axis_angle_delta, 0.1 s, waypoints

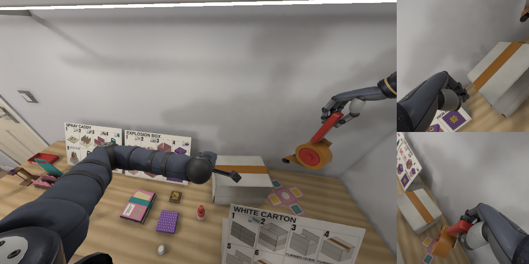R 630 -327 1303, -13 5 -99, 81 59 -8, 17, tips 13 33 123, 23 64 126, 2 66 126, -12 54 122, -27 57 109. L 479 65 1081, 16 0 -99, -99 0 -16, 0, tips 14 -49 121, 22 -47 124, 5 -50 125, -13 -51 122, -28 -53 110. Base. Camera 134 23 1568, 75 21 -63, 27 -96 0

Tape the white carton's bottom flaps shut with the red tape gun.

right position: -0.7 -2.3 -0.9; rotation: 0.00 0.00 -1.00 8.5; gripper: 0.2; thumb: 0.4 3.2 -1.5; index: -0.3 -2.1 -0.8; middle: 0.3 -1.5 -0.6; ring: 0.0 0.0 0.0
left position: -0.1 0.0 0.1; rotation: 0.20 -0.08 -0.98 0.9; thumb: 0.6 -2.7 -1.6; index: -0.3 1.6 -0.9; middle: 0.0 0.9 -0.5; ring: 0.0 0.0 0.0; little: 0.0 0.0 0.0
base: 0.0 0.0 -0.1
